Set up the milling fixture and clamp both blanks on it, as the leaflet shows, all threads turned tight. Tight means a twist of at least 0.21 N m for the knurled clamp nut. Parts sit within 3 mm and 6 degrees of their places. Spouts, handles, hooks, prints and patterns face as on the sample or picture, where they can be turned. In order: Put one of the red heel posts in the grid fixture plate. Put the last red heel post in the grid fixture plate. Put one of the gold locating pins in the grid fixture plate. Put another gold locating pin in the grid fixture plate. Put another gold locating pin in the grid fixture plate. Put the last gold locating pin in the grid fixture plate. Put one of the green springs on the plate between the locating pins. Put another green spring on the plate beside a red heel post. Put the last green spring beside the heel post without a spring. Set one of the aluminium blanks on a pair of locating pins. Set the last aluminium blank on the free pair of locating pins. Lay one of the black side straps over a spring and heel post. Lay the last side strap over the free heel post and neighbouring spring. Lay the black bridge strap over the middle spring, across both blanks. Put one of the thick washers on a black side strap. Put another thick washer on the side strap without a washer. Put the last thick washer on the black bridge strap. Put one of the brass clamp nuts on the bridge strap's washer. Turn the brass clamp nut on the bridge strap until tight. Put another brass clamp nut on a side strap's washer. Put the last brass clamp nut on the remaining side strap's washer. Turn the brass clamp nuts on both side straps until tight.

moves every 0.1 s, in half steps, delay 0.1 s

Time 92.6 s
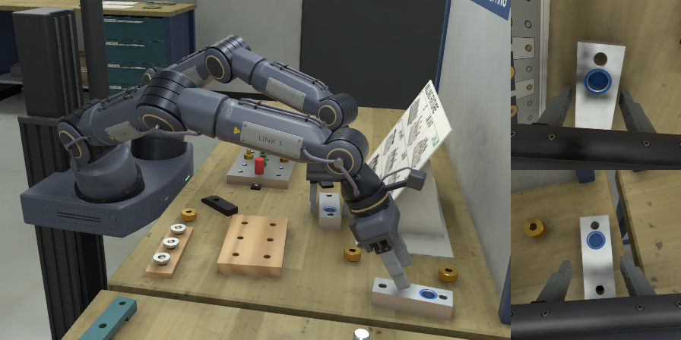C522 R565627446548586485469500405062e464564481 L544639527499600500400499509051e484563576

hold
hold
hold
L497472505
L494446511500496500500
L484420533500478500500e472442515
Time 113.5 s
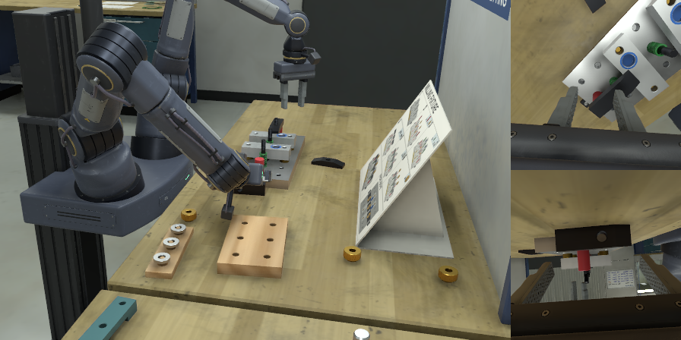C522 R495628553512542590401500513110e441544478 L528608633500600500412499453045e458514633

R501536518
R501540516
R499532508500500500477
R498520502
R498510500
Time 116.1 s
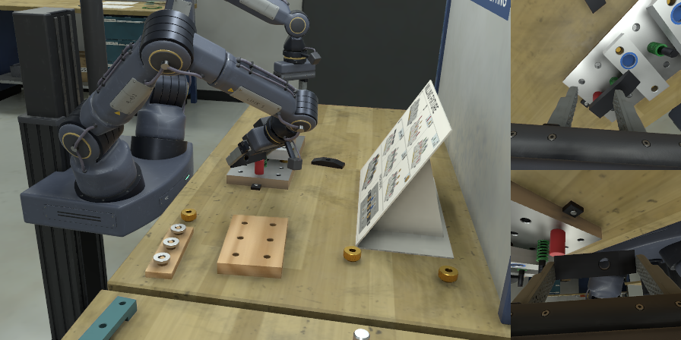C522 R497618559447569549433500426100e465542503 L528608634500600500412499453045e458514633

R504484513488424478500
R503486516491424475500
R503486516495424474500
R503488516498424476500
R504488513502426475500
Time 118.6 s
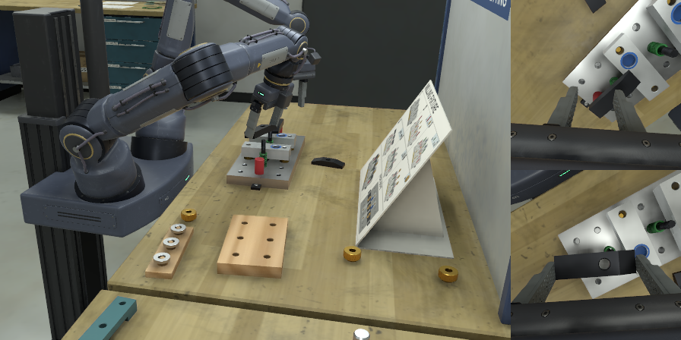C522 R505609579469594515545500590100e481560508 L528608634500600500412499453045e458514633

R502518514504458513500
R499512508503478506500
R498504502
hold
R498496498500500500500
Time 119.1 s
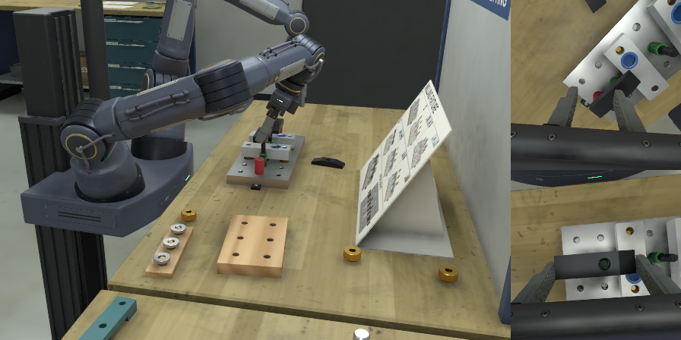C522 R506612582459591509520500598100e485565513 L528608634500600500412499453045e458515633

R500498498
R500504500
R498512500
R498516500
R498516498
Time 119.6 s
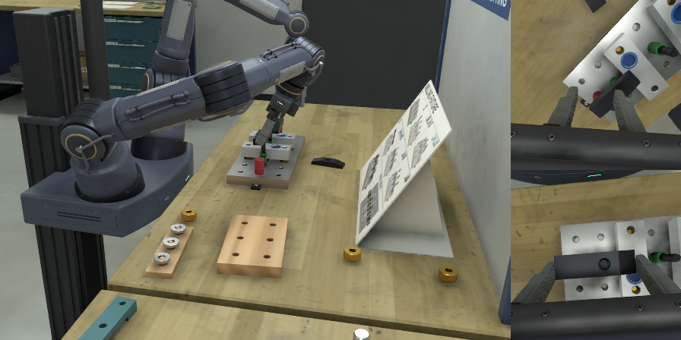C522 R506614582459591509520500598100e486566513 L528608634500600500412499453045e458515633

R498520498
R498524498
R498526500
R498524500
R498518498
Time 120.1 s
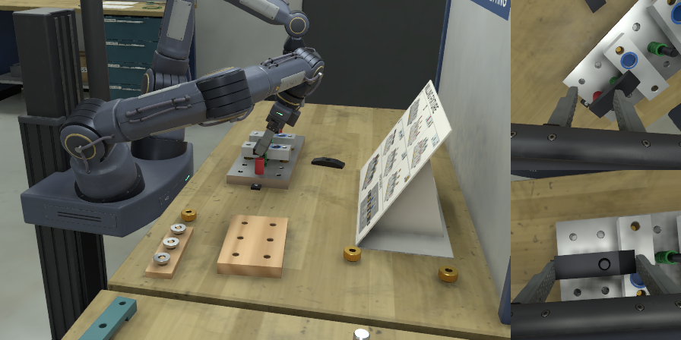C522 R506621582459591509520500598100e486568512 L528608634500600500412499453045e458515633

R500514498
hold
R498500500
hold
hold
R498500500500500500510 L513504481500488500500
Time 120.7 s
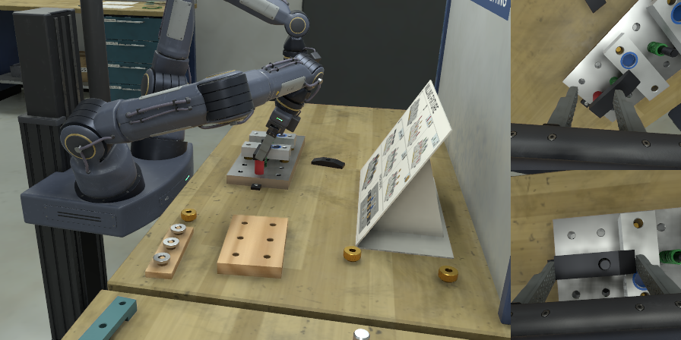C522 R506623582459591508520500598100e487569512 L528608634500600500412499453045e458515633

R498494498 L531510460500474500500
R497470496 L551518436500460500500
R495444493500504500500e491480494 L563524420500448500500
R487432472499526496500 L569534410502442498500
R478438445497550494460 L567546411502442498500
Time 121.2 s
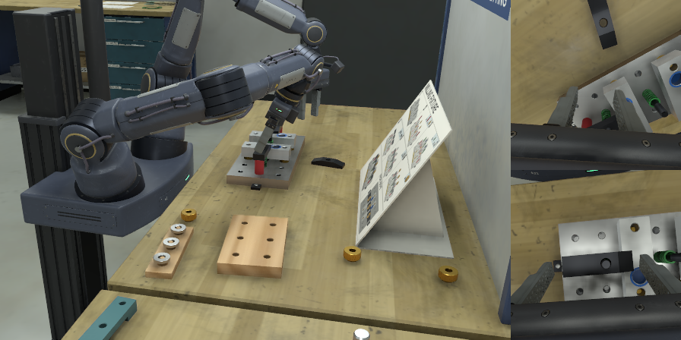C522 R506614580460591511526500596110e484565509 L542614617499600500435500424045e471522614

R466456425497566492460 L558562425500446498500e561566420
R463480417497574492460 L543570446498456498500e552562438
R460496412495580493500 L525566469500474498500
R462504411493580495460 L508552488500490498500
R462508413491578496466e372448442 L500528500
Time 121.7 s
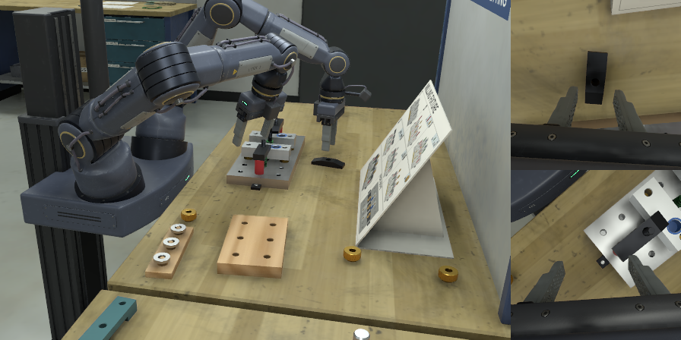C522 R496609558481594528581500559070e456549484 L552630604500600500463500407045e482535600

R462512411491578496500e365446461
R462512413491578497500e365442486
R462512413490578500500e370438509
R462512413490578502500
R461512409490580502500
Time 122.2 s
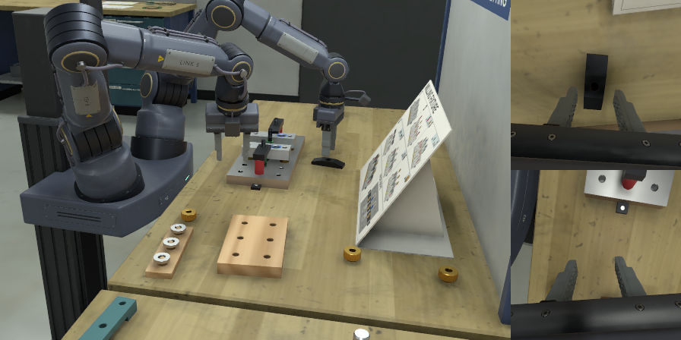C522 R487613534503597525599500490047e420533482 L552632604500600500463500407045e483536600

R462512411491578504500
R462512411489580506500
R460512412491580506500
R459512410491580508500
R459510410491580508500
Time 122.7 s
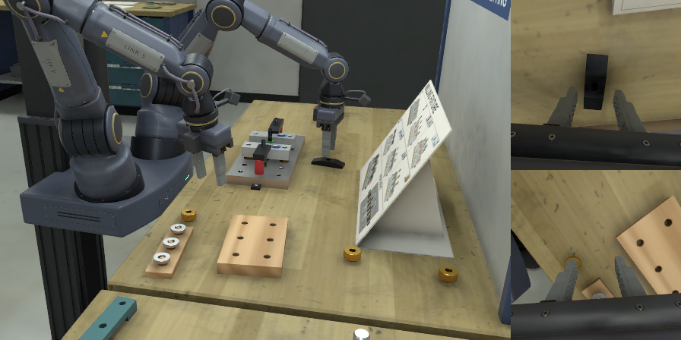C522 R477616511512599511568500426047e404517509 L552631604500600500463500407045e483536600

R462510411494580509500e514478569
R459510410496582509500e514490530 L498500500
R459512410497580509500e506502491
R460512412498580511500e492514455
R460516412500580510500
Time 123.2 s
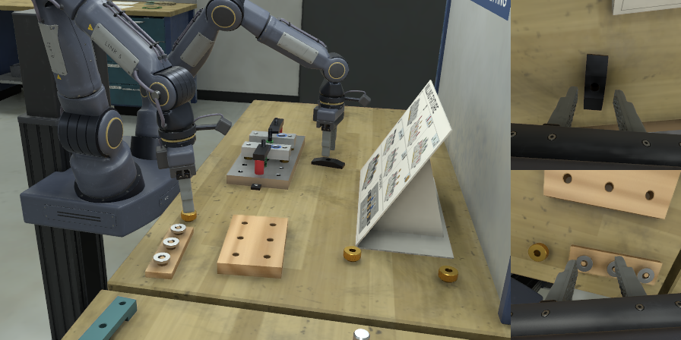C522 R467620488507600501501501400047e405515514 L552632604500600500463500407045e483536600

R462520413500580510500
R463526419502576510500
R473532438501558508500
R480536459501538504500
R491524481500520502500
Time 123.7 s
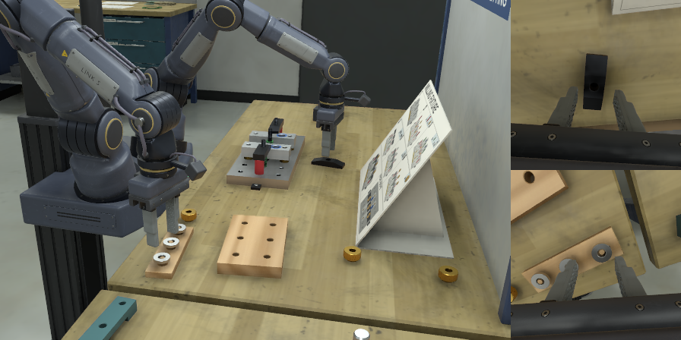C522 R459628469500600500446501416047e399525494 L552632604500600500463500407045e483536600

hold
R499498504498500500500
hold
hold
hold
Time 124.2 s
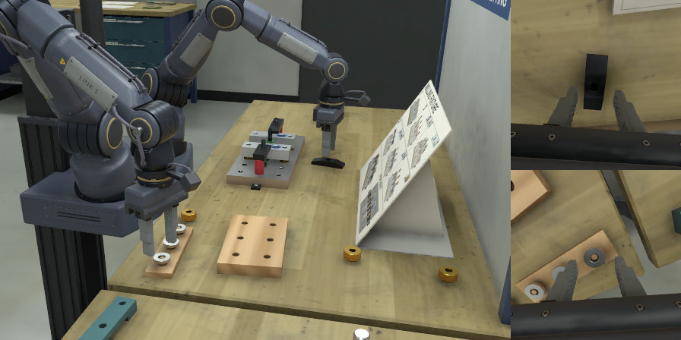C522 R459629468500600500444500417047e399526492 L552632604500600500463500407045e483536600

hold
hold
L499498504
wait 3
L500518502
L502536502
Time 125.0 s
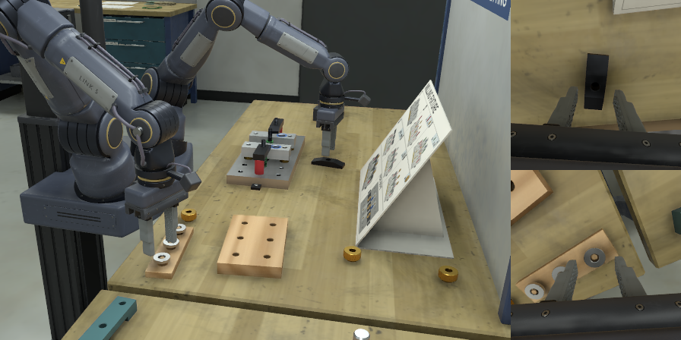C522 R459629468500600500444500417047e399526492 L552632605500600500463500407045e483536600

L500540502
L498532502500500500471
L498518502
L498508502
hold
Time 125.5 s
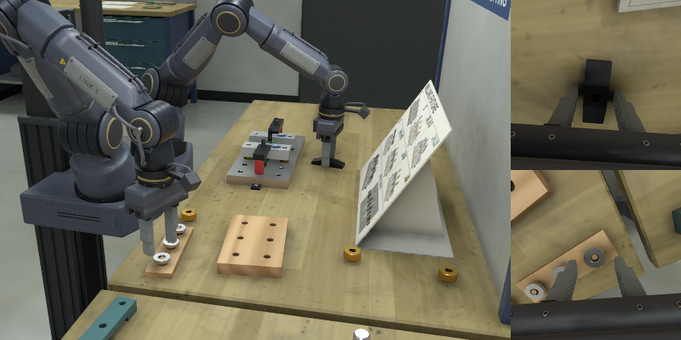C522 R459629468500600500444500417047e399526493 L552640605500600500463500407031e486539599

L498500502
hold
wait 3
L496476503
L492450501500504500500
L480428504500524498500
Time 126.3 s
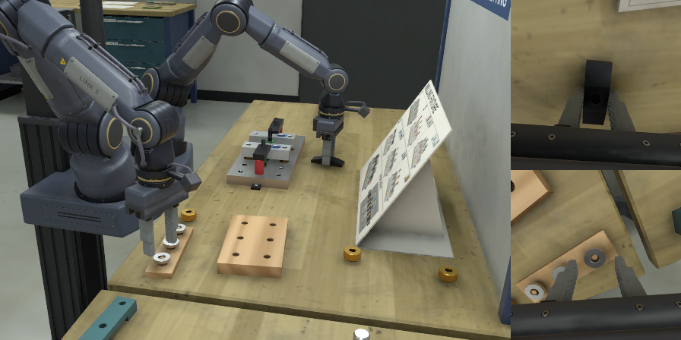C522 R459629468500600500444500417047e399526493 L552635605500600500462500408029e484537600

L466422504500546500500e454452527
L448426507500564500500e443446535
L436438507500572500500
L431450510500572500500
L426456509500572502500
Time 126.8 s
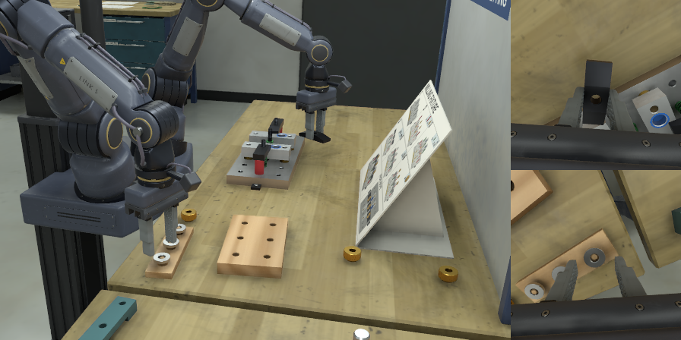C522 R459629468500600500444500417047e399526493 L538619606501600500419501441029e469523611

L423460510500574502500
L421464510500574500500
L417470511500574500500e438470574
L418478509500570500500
R498498500 L434496508500552502500
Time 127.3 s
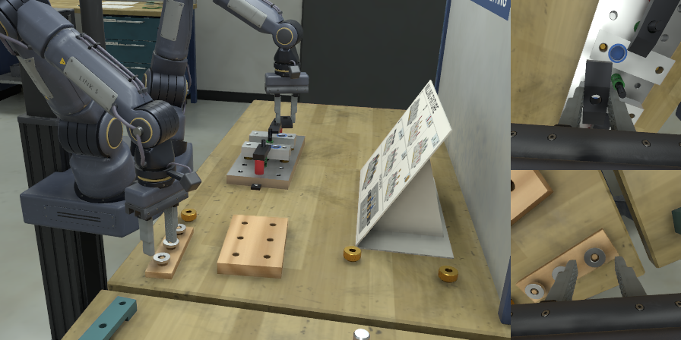C522 R459629468500600500444500417047e399526492 L518611608501600500400501503029e453513631

L454512506500534502500
L476512504500514500500
L490502502500504500500
hold
hold
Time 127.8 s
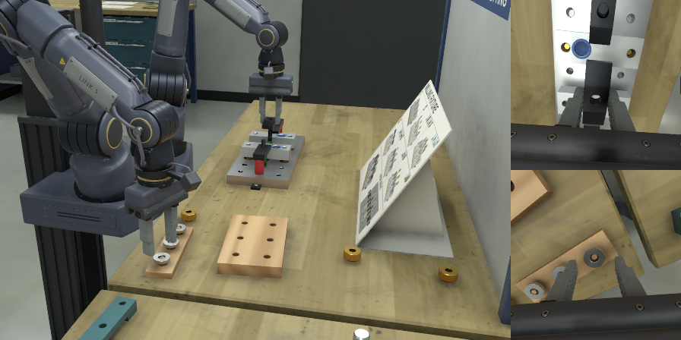C522 R459629468500600500444500417047e399526492 L512612609500600500402500519029e450513636

R498512502 L498506502
R498526502 L498514502
R498528502 L500518502
R500522502500500500471 L500516500
R498512502 L498520500
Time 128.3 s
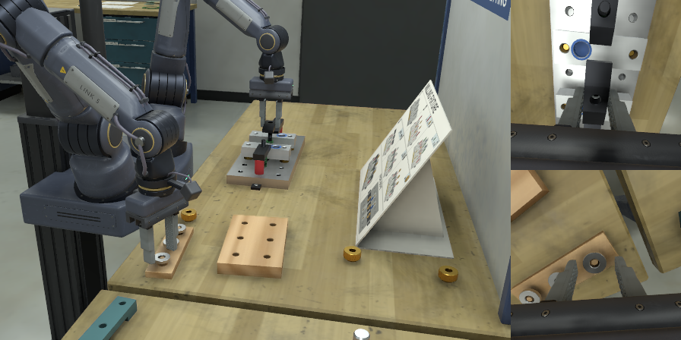C522 R459634468500600500444500417047e399529488 L512616609500600500402500519029e452513634

R498506502 L496524503
L498526502
L498524502
L498520502
L498514502
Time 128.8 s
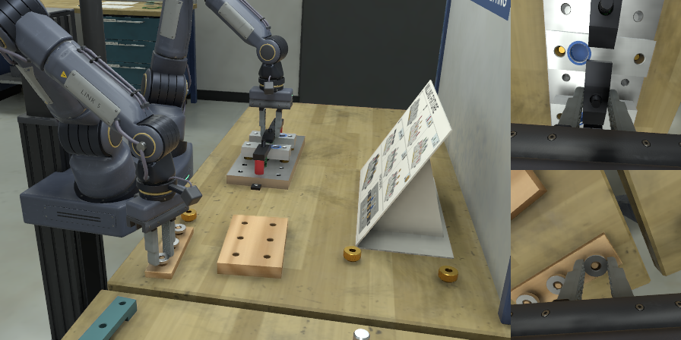C522 R459635468500600500444500417028e399530487 L512623609500600500402500519029e455514630

L498506502
hold
L498498500
hold
R498494500 L498500502500500500510
R498476500
R501456508e495478531 L499496504
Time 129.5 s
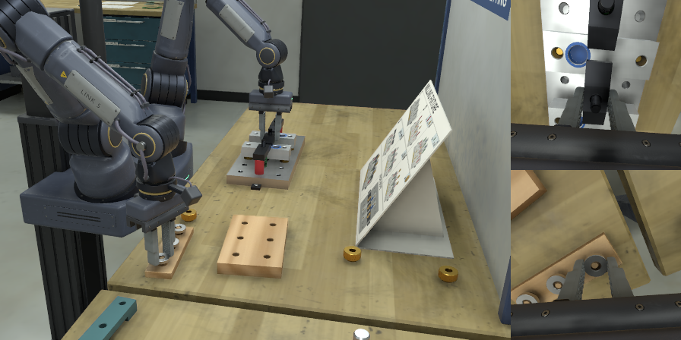C522 R459634468500600500444500417028e399529489 L512624609500600500402500519031e456514630

R519450558500496500500e507468548 L499476508500498500500
R536456611500494500500e518464554 L502454520500490500510e474492527
R545468638500492500500e524472540 L508448553500466500500e472492538
R545476638500492500500e521490513 L516454587500440500500e476494545
R544482630502492500500e523508482 L518468602500426500500e485498541
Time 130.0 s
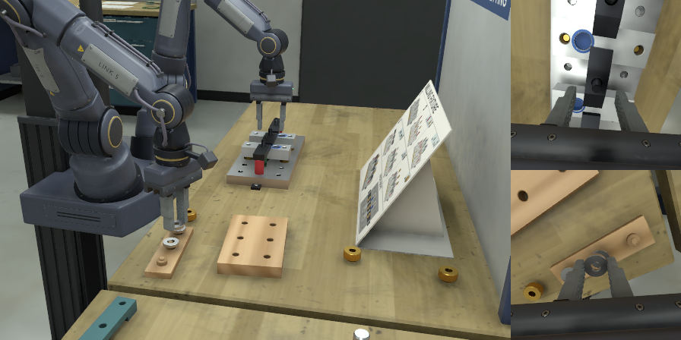C522 R467624490500600499448499415028e403522499 L513615616500600500400500502049e451513638

R543484626502492500500e536520461 L519478608500424500500e492500532
R543484628502492500500e556528449 L520484612500422500500e498500523
R543484628502492500500e580534449 L520486612500424500500e504502511
R544484630502492500500e603536461 L518486613502422500500e513502502
R544484630502492500500e618534481 L520486612502422500500e523504492
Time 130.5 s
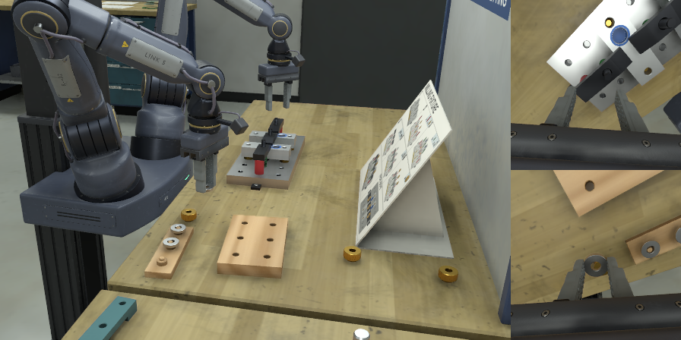C522 R478620523499600500454500411028e420529488 L519610645500600499422500437049e451513643

R543482628500492500500e625530504 L520486612500424500500e536506485
R544482632500492498500e629528526 L521486614500424500500
R541482629502492498500e622524545 L518488611502426500500
R541484627502492500500e615524561 L518490609502426500500
R541484627502492500500e607524576 L517496607500426500500
